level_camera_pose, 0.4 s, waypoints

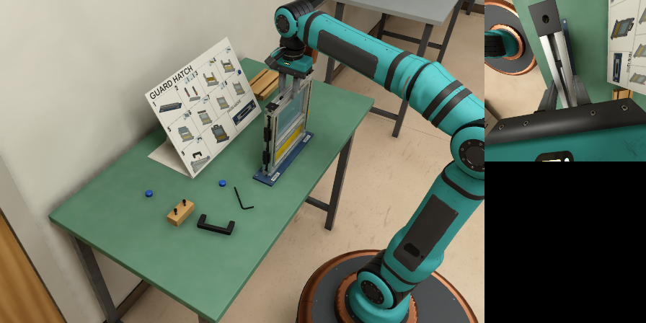R 134 714 1057, 0 100 0, -84 0 54, 30. Camera 977, 0 68 73, 100 0 0
R533679514500600500416500554030

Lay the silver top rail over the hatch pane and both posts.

R533679515500600500416500554046
